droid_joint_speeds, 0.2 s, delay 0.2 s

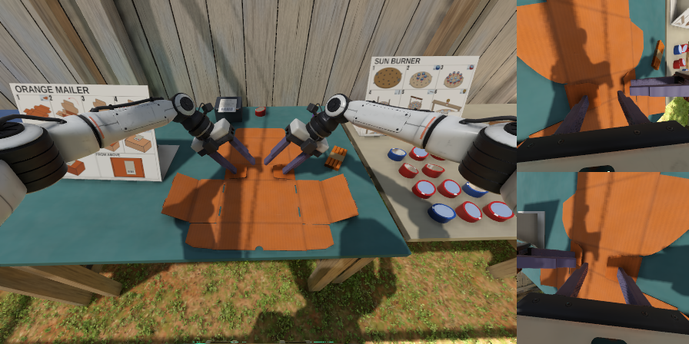R joints 83 24 -99 56 125 -60 20, 597 -63 44, 1 57 -82, 0 -82 -57, 70. L joints 82 22 -99 54 125 -61 18, 598 54 43, 0 -58 -82, -1 -82 58, 70. Torso joints 361. Base. Head 0 48. Camera 147 0 508, 67 0 -74, 0 -100 0

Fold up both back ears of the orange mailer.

[0.48, -0.03, -0.20, 0.26, -0.17, -0.22, 0.52, 0.45, 0.47, -0.04, -0.21, 0.29, -0.17, -0.19, 0.54, 0.45, -0.004, 0.000, 0.000, 0.00, 0.00, 0.00]
